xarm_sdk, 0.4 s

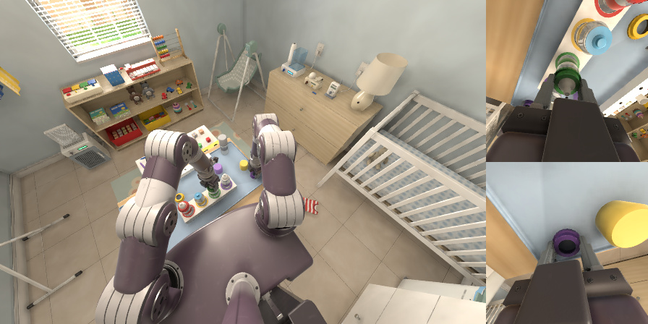R 379 -343 24, 0 1 -100, 100 -4 0, 47. L 380 -67 150, 2 0 -100, 88 48 1, 47. Base. Camera -1 -38 945, 46 -26 -85, -50 -87 0
right.set_servo_cartesian([378.9, -342.6, 24.1, -179.9, -0.3, 88.0])
right.set_gripper_position(422)
left.set_servo_cartesian([379.6, -66.9, 149.6, 179.2, 0.3, 118.9])
left.set_gripper_position(427)
base.move(0.0, 0.0, 0.0)

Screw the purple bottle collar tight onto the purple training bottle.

right.set_servo_cartesian([379.3, -342.8, 22.4, -179.9, -0.3, 88.1])
right.set_gripper_position(335)
left.set_servo_cartesian([379.5, -66.5, 151.3, 179.6, 0.4, 118.9])
left.set_gripper_position(339)
base.move(-0.2, 0.1, 0.0)
